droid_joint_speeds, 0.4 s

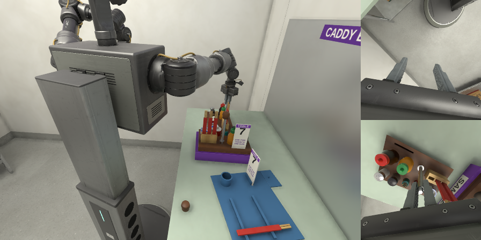R joints 90 14 -124 29 -72 29 -38, 685 -341 1001, 0 0 -100, -53 -85 0, 13. L joints 131 37 -111 130 -73 28 -119, 409 238 1220, 0 0 -100, -86 51 0, 60. Torso joints 855. Base. Camera -428 -483 1507, 78 35 -51, 41 -91 0

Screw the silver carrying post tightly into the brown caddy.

[-0.02, -0.03, 0.03, -0.08, -0.04, 0.00, 2.08, 1.00, 0.00, 0.00, 0.00, 0.01, 0.00, -0.01, 0.01, 0.46, 0.002, 0.000, 0.000, 0.000]
